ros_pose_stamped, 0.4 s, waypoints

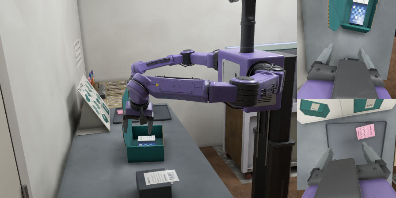R 596 -450 117, 35 2 -94, 4 -100 -1, 94. L 616 260 205, 6 -42 -90, -98 14 -13, 80. Base. Camera 703 1281 624, -13 -95 -28, -99 15 -6
right_pose: {position: {x: 0.5957, y: -0.4504, z: 0.1167}, orientation: {x: -0.983, y: -0.020, z: -0.180, w: 0.008}}
right_gripper: {position: 0.0940}
left_pose: {position: {x: 0.6160, y: 0.2595, z: 0.2047}, orientation: {x: 0.630, y: -0.745, z: 0.185, w: 0.117}}
left_gripper: {position: 0.0804}
base: {forward: 0.0000, left: 0.0000, turn_left: 0.000}

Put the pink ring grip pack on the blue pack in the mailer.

right_pose: {position: {x: 0.6394, y: -0.5367, z: 0.0683}, orientation: {x: -0.976, y: -0.039, z: -0.212, w: 0.006}}
left_pose: {position: {x: 0.6161, y: 0.2597, z: 0.2042}, orientation: {x: 0.630, y: -0.745, z: 0.184, w: 0.117}}
